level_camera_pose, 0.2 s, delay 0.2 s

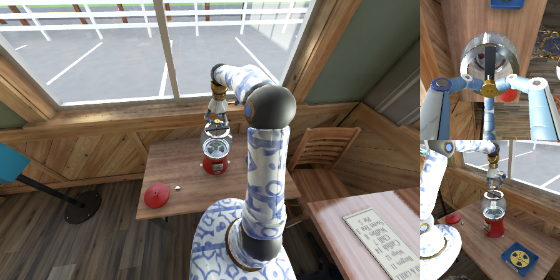R 37 487 545, -1 100 0, -35 -1 -94, 24, tips 0 -21 132, 17 9 131, -17 9 132. Base. Head -7 49. Camera 883, 0 75 66, 100 0 0
R509622386499600500465499406024t500500500i500500500m500500500 B500500500 E500500

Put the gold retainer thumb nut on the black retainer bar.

R509624386499600500465500406009t500508495i488493492m512492491
